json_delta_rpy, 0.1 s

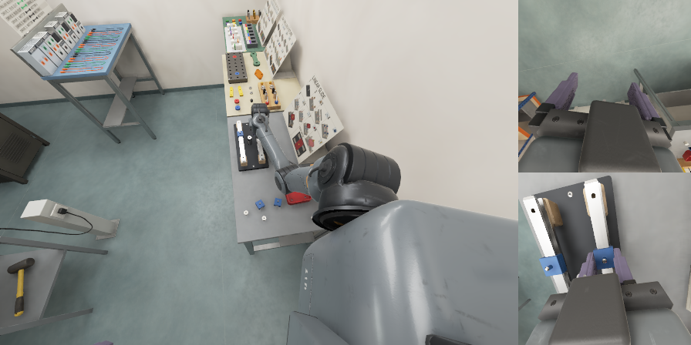R 337 -746 925, 11 -27 -96, -93 -36 0, 33. L 579 275 968, 0 0 -100, 0 -100 0, 94. Base. Head -77 60. Camera 175 -65 1673, 11 -49 -87, -98 -22 0

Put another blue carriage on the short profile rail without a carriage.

{"right": {"grip": 0.00}}
